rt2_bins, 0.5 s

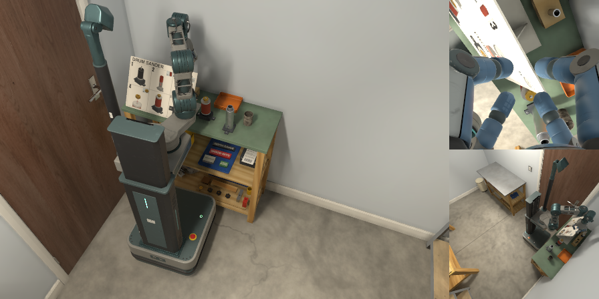R 461 40 320, 9 1 -100, 23 -97 2, 40, tips 0 -29 158, 29 0 157, 0 29 157, -29 0 157. Base. Camera -997 -600 1449, 63 17 -76, 29 -96 3

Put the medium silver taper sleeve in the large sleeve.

0 168 190 142 128 127 193 191 128 128 128 128 128 128 128 128 128 128 128 128 128 128 128
